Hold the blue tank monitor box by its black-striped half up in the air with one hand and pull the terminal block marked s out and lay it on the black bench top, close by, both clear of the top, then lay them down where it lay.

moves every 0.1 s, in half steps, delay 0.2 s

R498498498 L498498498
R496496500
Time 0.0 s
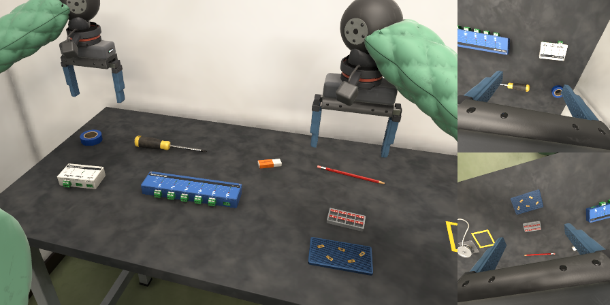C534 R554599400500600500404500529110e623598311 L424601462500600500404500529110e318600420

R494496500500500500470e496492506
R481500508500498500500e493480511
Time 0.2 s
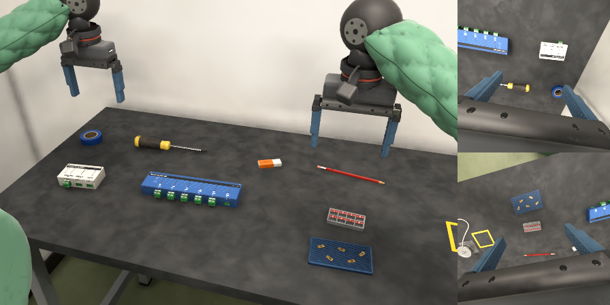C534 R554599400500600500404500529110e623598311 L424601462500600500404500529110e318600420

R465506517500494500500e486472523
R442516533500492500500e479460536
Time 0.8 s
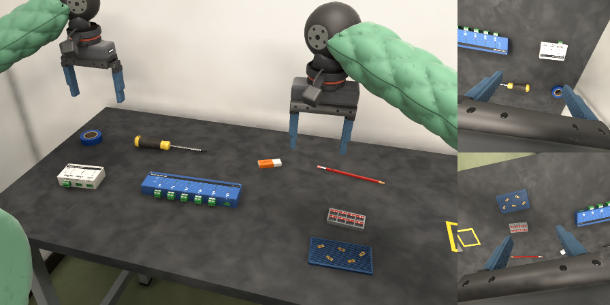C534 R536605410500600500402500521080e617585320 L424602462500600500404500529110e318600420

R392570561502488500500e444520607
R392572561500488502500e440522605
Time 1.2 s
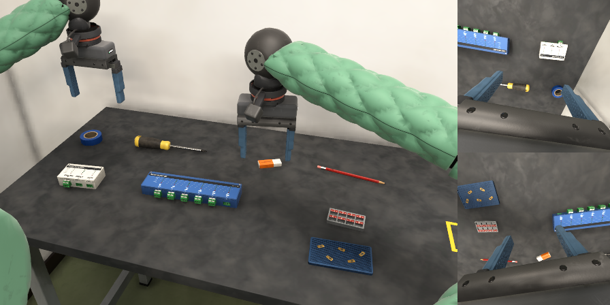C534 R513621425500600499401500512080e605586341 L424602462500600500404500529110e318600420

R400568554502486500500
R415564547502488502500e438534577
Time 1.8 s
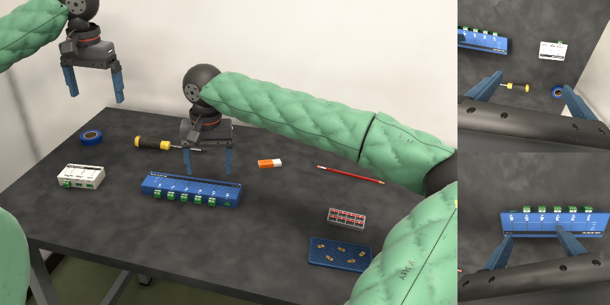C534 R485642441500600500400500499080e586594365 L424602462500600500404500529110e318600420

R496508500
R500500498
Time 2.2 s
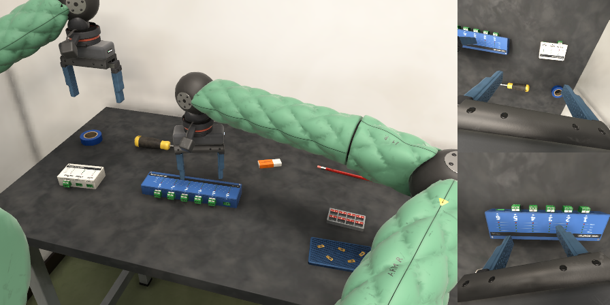C534 R483645442500600500400500498080e585595367 L424602462500600500404500529110e318600420

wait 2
R502496496
R504494496
hold
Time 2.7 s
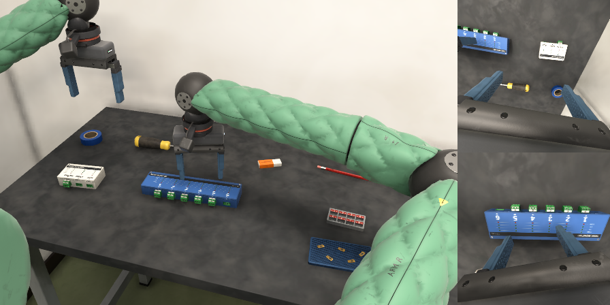C534 R483645442500600500400500498080e585595367 L424602462500600500404500529110e318600420

hold
hold
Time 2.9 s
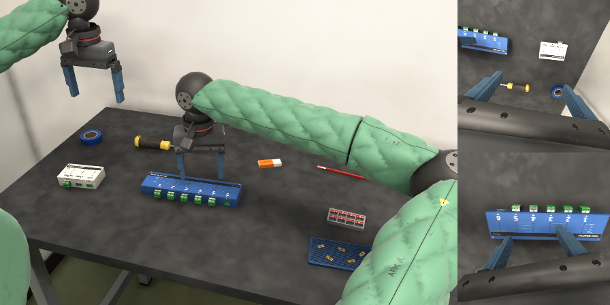C534 R484644442500600500400500498080e585595366 L424602462500600500404500529110e318600420

R502498496500502500500 L502496498500498500500e508494503
R504498496500508500500 L506496498498496502460e510486503
R508498495500524502500 L516498495496488504460e518472505
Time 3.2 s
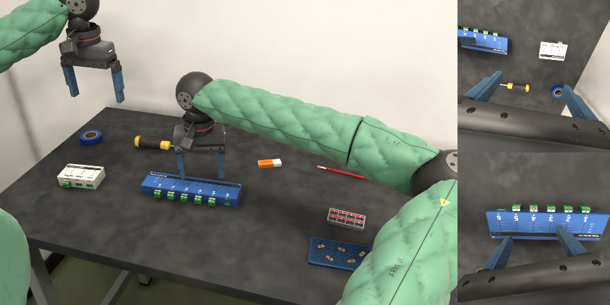C534 R484645442500600500400500498080e585595366 L424602462500600500404500529110e318599420

R512498495500540502500 L524500494495482508460e524458504
R517500493500554500500 L532500495493474511462e535446505
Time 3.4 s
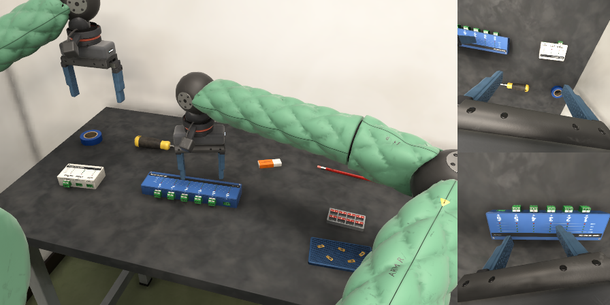C534 R484645441500600500400500507080e586595366 L425602462498600498403499525093e319596420

R521500490500566500500 L540502497491466513500e547436506
R527500490500574500500 L544502497489464515500e550432504
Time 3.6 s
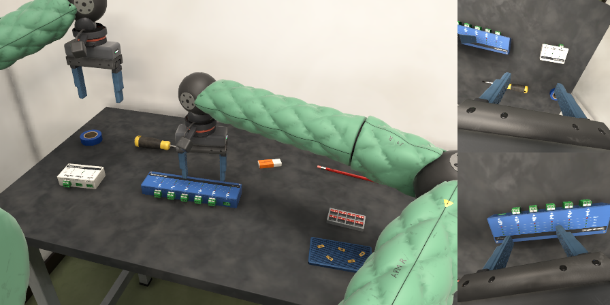C534 R486645441500600500402500521080e587594364 L428602462495600496402496518070e322590420

R531500488500574500500 L544502495489464515500e556432504
R531502488500576500500 L544502495489464515500e560432501
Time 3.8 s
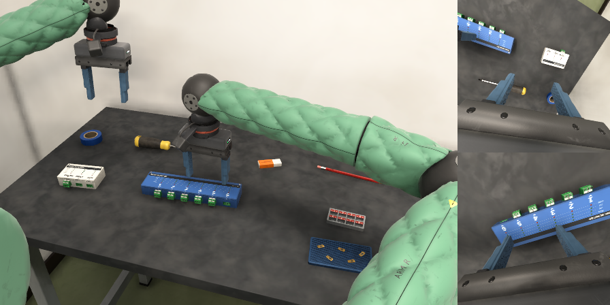C534 R488645440500600500411500546080e589593363 L432603462491599491400491505055e327581420

R529502488500576500500 L544502495489464515500e568432501
R531502489500576500500 L544502495489464515500e570434498
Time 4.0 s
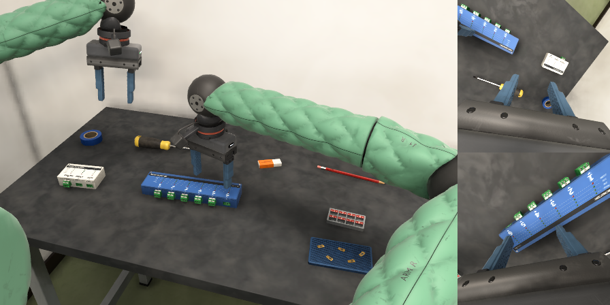C534 R492646439500600500428500570080e591592360 L437604461487598485401486492055e332573419

R531502489500576500500 L546502494489462515500e574438498
R527500488500574500500 L544500497491464515500e573462504
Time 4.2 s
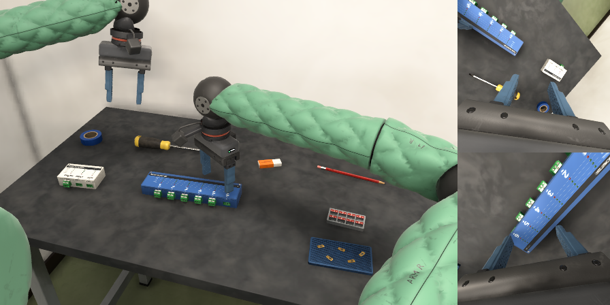C534 R495646438500600500451500587080e593591358 L441604461484596478404479479055e339565418

R525500488500572500500 L542502497491466513500e569488515
R517502493500560500500 L536502495491470511500
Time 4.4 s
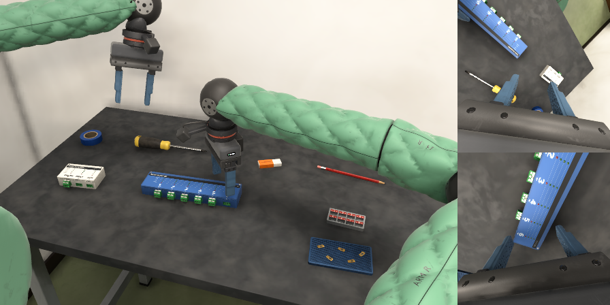C534 R498647437500600500478500598080e595590355 L446605461482594472410472467055e345559418

R510500495502546500500 L528500496493478509500
R506496496502530500500 L516500497496486506500
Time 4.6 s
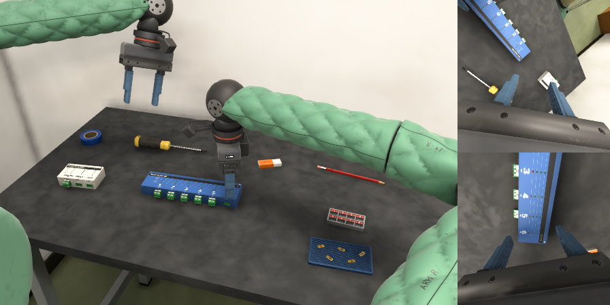C534 R501647436500600500504500600080e596589354 L451605461481592466416467457055e350558419

R504494496500514500500 L508498495
L502496496500498500500
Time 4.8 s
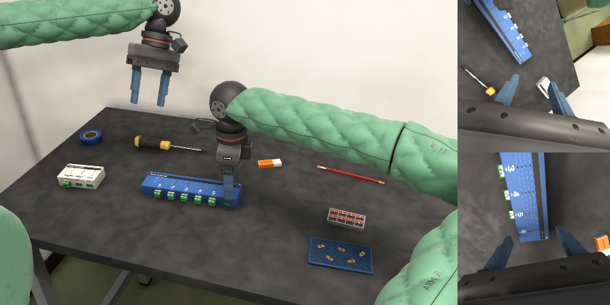C534 R502647436500600500521500598080e597589353 L454606461481590462421462451055e353558420

hold
R498498500500500500500
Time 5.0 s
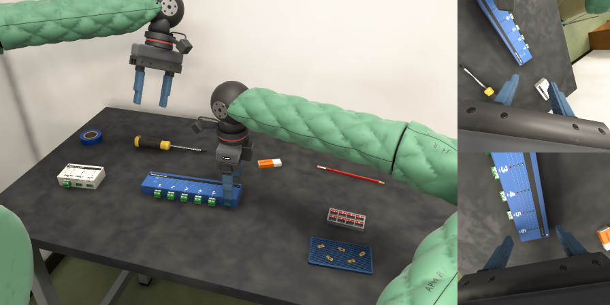C534 R502647436500600500523500597080e597589353 L454606460481590462422462450055e353558420

hold
R500498498
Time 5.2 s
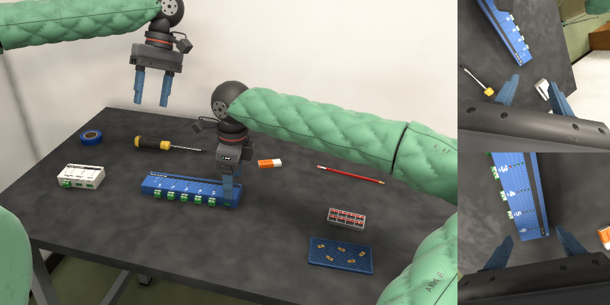C534 R502647436500600500523500597080e597589353 L454606460481590462422462450055e353558420

hold
hold
R496496498 L498494496
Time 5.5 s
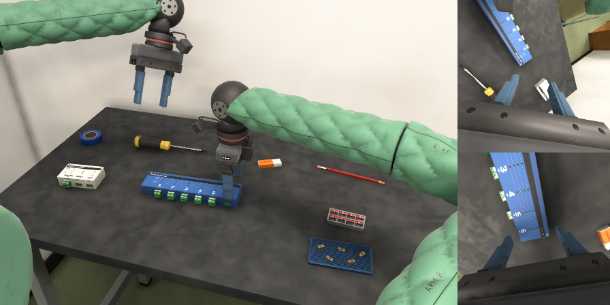C534 R502647436500600500523500597080e597589353 L454606460481590462422462450055e353558420

hold
hold
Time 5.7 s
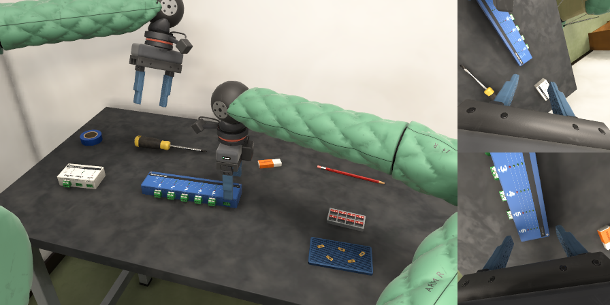C534 R502647436500600500523500597080e597589353 L454605460481590462422462450055e353558420

hold
R500510498
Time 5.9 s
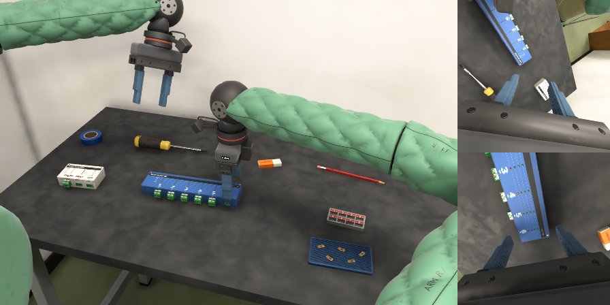C534 R502647436500600500523500597080e597589353 L454605460481590462422462450055e353558420

R500524496
R502534496
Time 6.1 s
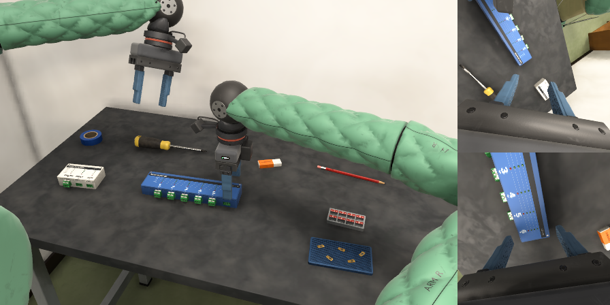C534 R501649436500600500523500597080e597589353 L454605460481590462422462450055e353558420

R502536496e499522508
R500526496e497514508
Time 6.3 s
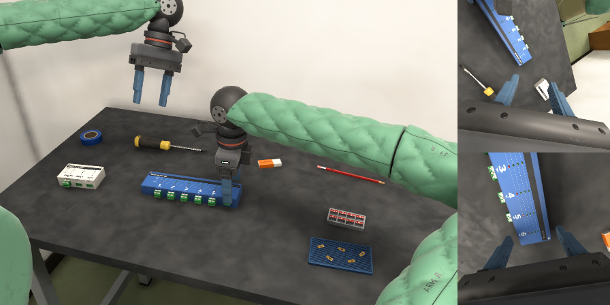C534 R502652436500600500523500597080e597591353 L454605460481590462422462450055e353558420

R498512498500500500460
R498502498500500500460
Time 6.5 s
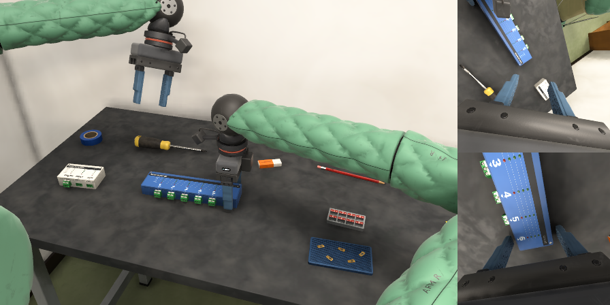C534 R502656436500600500523500597080e597592353 L454605460481590462422462450055e353558420

R500498498500500500460
R500496498502500500460
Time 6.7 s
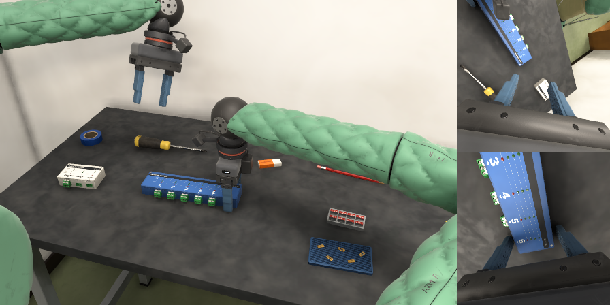C534 R502657436500600500523500597067e597593354 L454605460481590462422462450055e353558420

R500496498502500500460
R500496498500500500490
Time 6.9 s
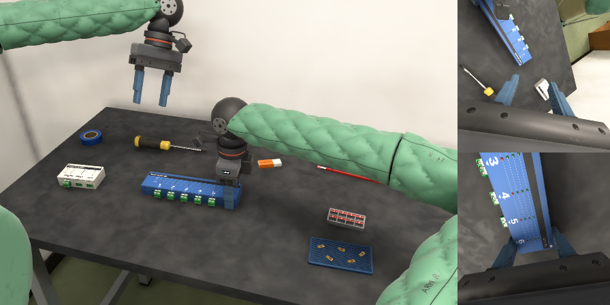C534 R502656436500600500523500597060e597593353 L454605460481590462422462450055e353558420

R500496498500500500490
R498494498500500500490
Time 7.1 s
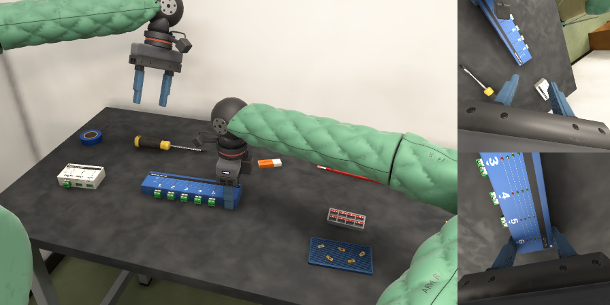C534 R502656436500600500523500597060e597592353 L454605460481590462422462450055e353558420

R498488498 L500498498502500500500
R500472498 L504500502504502498500
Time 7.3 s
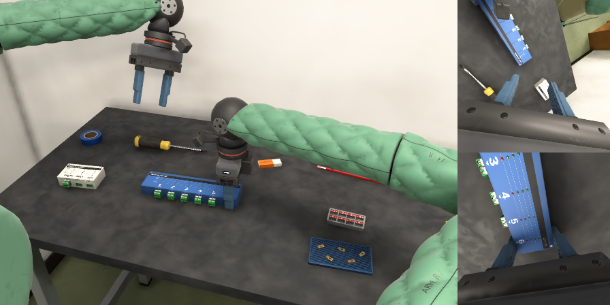C534 R502656436500600500523500597060e597592354 L454605460481590462422462450055e353558420

R500456500502500502500 L506502506508502495500
R500440504510496501500 L511506513511504491500
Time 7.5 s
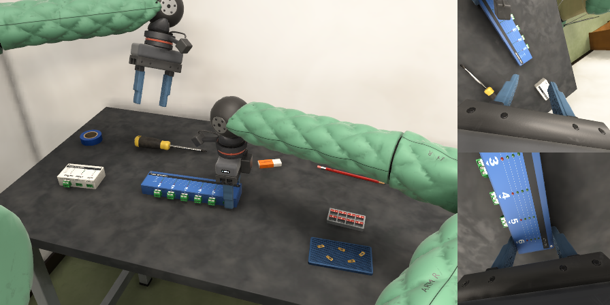C534 R502654436501600500523500597060e597591353 L454606461481591463421463450055e353558420

R501432508518492501500 L516510519515506487500
R501428518536486501500e512476475 L524516528523508484500
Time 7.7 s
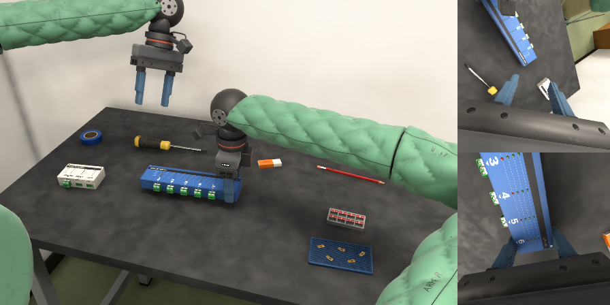C534 R502648436501600503522497598060e597589352 L456607462484593467420468450055e353559420

R502428528552478500500e523484464 L531520538528510480500
R505428534564472497500e531502459 L538516549536514475500
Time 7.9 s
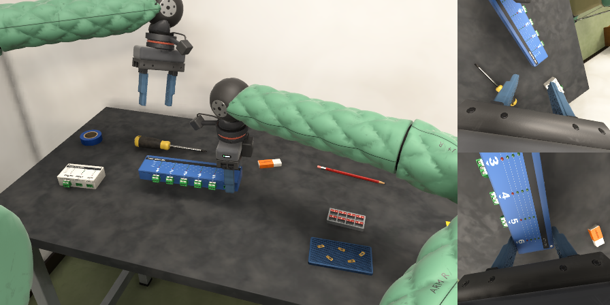C534 R502641438501599515517485597060e599586349 L458609466488596475417477450055e352560420

R503436536568470497500e537516457 L543510561544520474500e500512506
R503450532562472499500e535526461 L548502570552526474500e498512504
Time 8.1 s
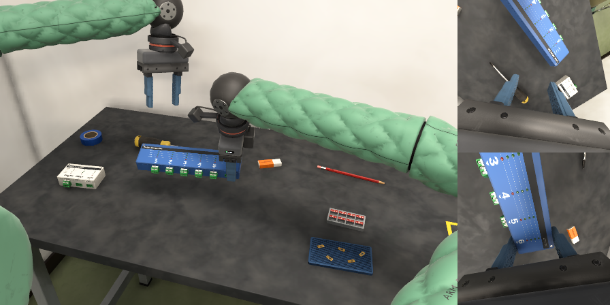C534 R503633442499593537507463593060e602584344 L462611471496599488413491452055e351561420

R502466526552476500500e530532470 L552490574558532473500e498514506
R499482516534484499500 L554476578562538475500e494516506
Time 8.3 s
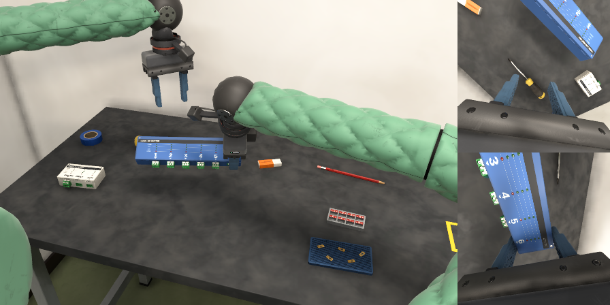C534 R503628446495581558497442581060e607586339 L468611479505600507408508461055e350561420

R498490506516492501500 L554462576566542477500e494516506
R498494500506498502500 L556448570569544481500e496514506
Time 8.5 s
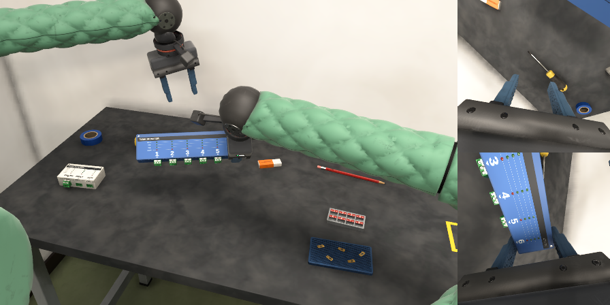C534 R503626448492573568492431572060e609588336 L474609487517595527405523477055e349562420

L557436558571546486500e498514506
L558426546571548490500e500514506
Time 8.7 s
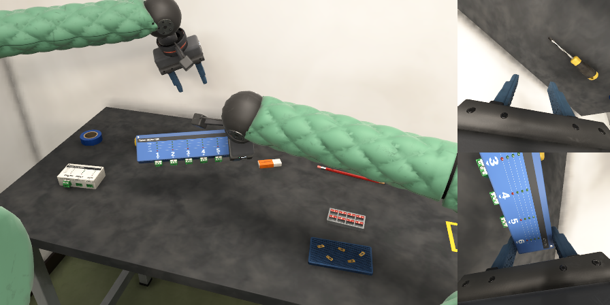C534 R503626449491571570491429570060e610589335 L480605495529584546405533500055e347562420

L559424531570548494500e503516508
L560420519570548498500e505516510
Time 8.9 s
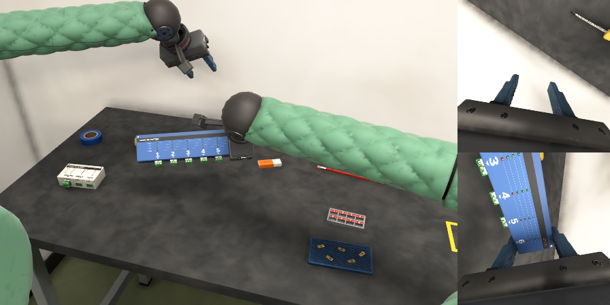C534 R503626448491571570491429570060e610589335 L488595502544565562410531532055e346562420

L559418507572550500500e505518510
L558422491570550502500e505518510
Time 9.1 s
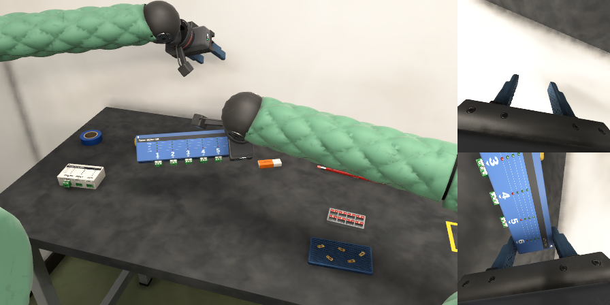C534 R503625448491571570491429570060e610589335 L494589503553552567416522550055e346563420

L556426477569548505500e509520511
L557430463571550506500e511520513
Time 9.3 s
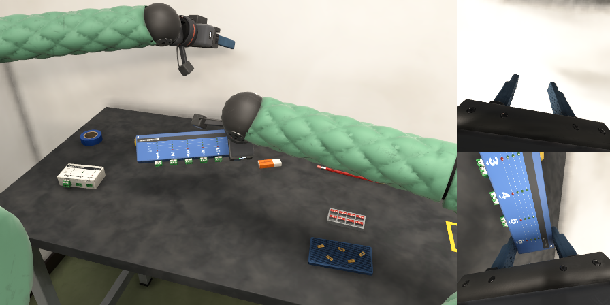C534 R503626448491571570491429570060e610589335 L500581503565535567427506568055e346564420

L556442453571550508500e513520513
L552454444571550510500
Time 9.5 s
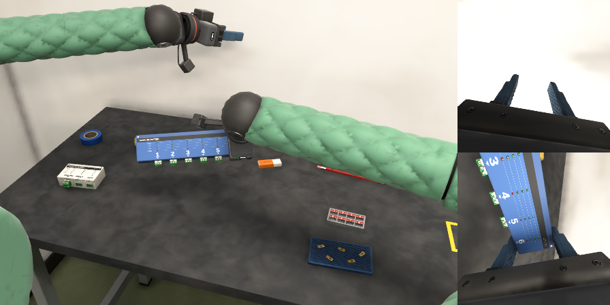C534 R503626448491571570491429570060e610589335 L506573500576520561441485579055e346565421

L547464436569550511500
L542476428569552511500
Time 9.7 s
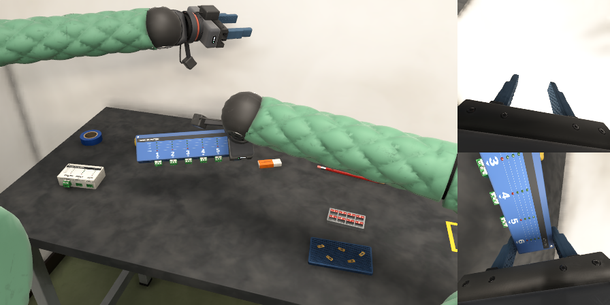C534 R503626448491571570491429570060e610589335 L512568494586509550457461581055e346566421

L536488425567552513500
L528502424567552513500
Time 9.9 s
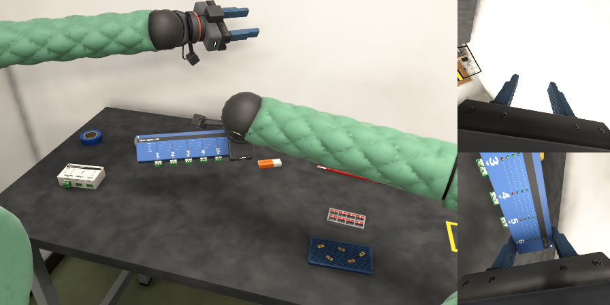C534 R503626448491571570491429570060e610589335 L517566487594502534474439575055e347566422

L520512420565554513500
L512528423563558513500
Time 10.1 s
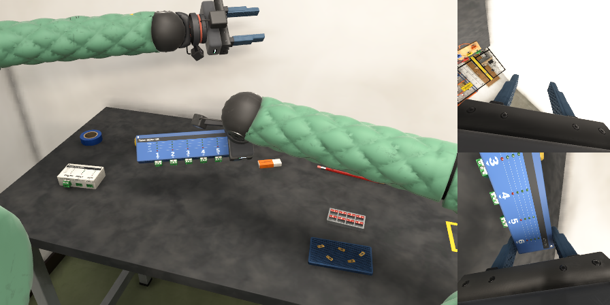C534 R503626448491571570491429570060e610589335 L521567477599501511495417556055e349565422

L502536428561558513500
L488552431559560515500
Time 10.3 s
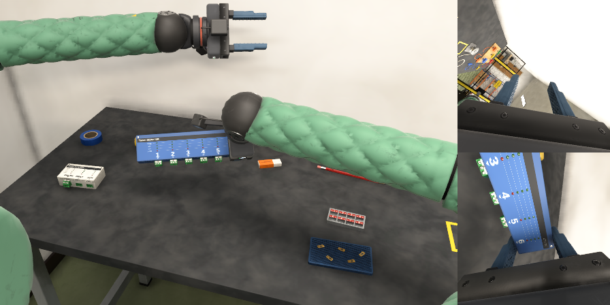C534 R503626448491571570491429570060e610589335 L523570469599506490509407535055e351565422

L477560438557562516500
L464568445556564518500e547504510
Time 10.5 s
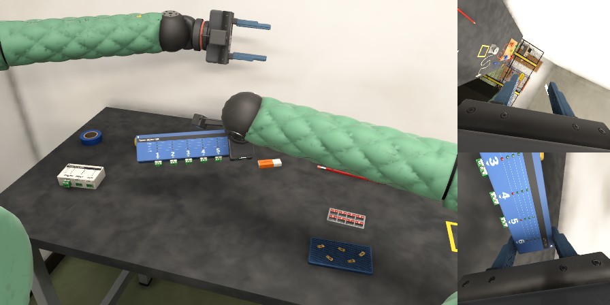C534 R503626448491571570491429570060e610589335 L522575463596513476518403517055e353565423

L452574456552566518500e551502510
L439572469546566518500
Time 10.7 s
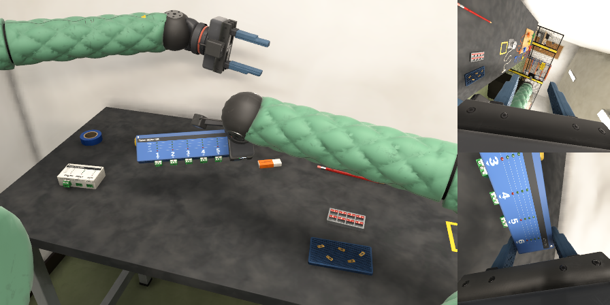C534 R503626448491571570491430570060e610589335 L517585456584530454526405484055e357564423

R498496498 L432572481540564521500
L423566494534564521500
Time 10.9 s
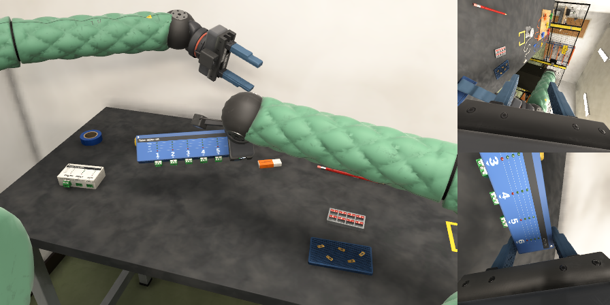C534 R503626448491571570491429570060e610589335 L512591454573540445526409468055e360564424

L422554504528558522500e555506510
L423544512522552520500e553504508
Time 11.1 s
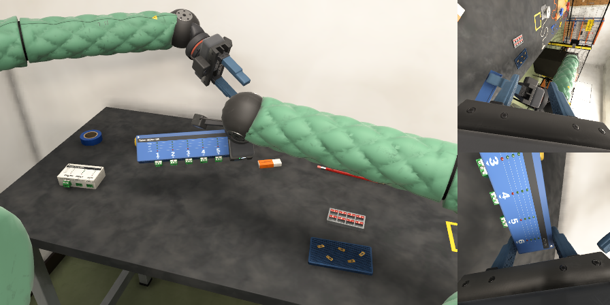C534 R503626448491571570491429570060e610589335 L504598453555553436523416451055e364565424

L429532516516546519500e551508508
L439524517511538517500
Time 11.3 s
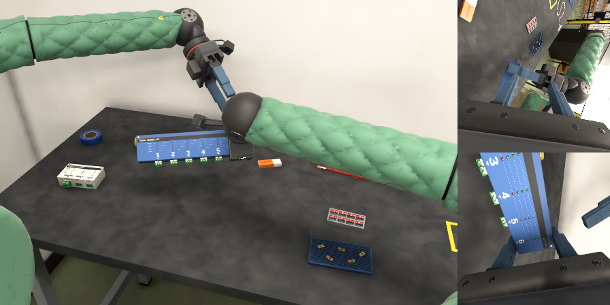C534 R503626449491571570491429570060e610589335 L496604455538562431518422440055e367564424

L451516514507530515500
L463512509505522512500
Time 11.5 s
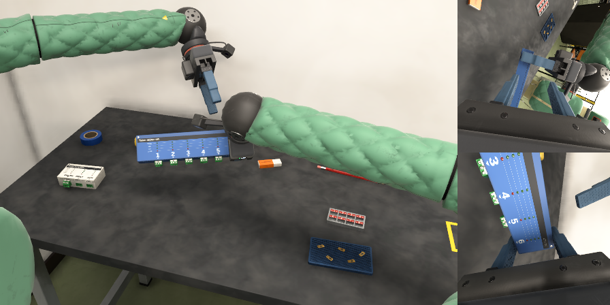C534 R503626448491571570491429570060e610589335 L490607457524567430514426434055e370564425

L472510504505516508500
L484512495504510504500
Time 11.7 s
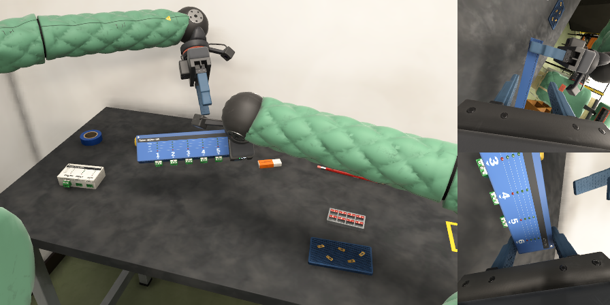C534 R503626448491571570491429570060e610589335 L486608458515569429511428432055e372564425

L491518485502506502500
L496522478
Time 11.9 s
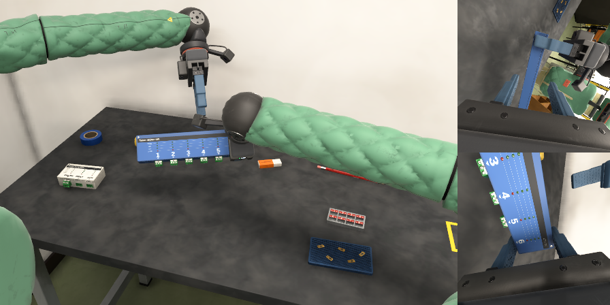C534 R503626448491571570491429570060e610589335 L484610458511570430510429430055e372564425

L498522476e508510505
L500514480e512508505
